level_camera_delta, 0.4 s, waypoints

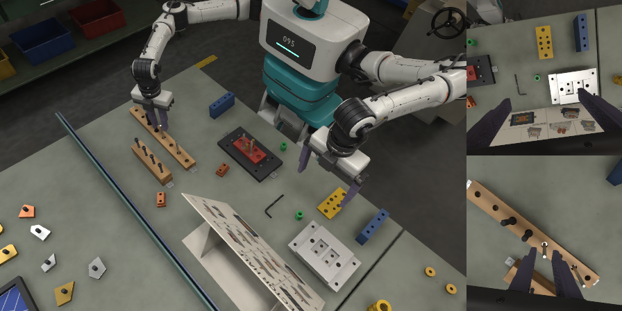R -260 890 760, 0 100 -1, 95 0 -30, 30. L 239 722 419, 0 100 0, 67 0 -74, 128. Base. Camera 983, 1 82 58, 100 -1 0

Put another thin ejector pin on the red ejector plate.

R500512501500500500470 L500500500 B500500500
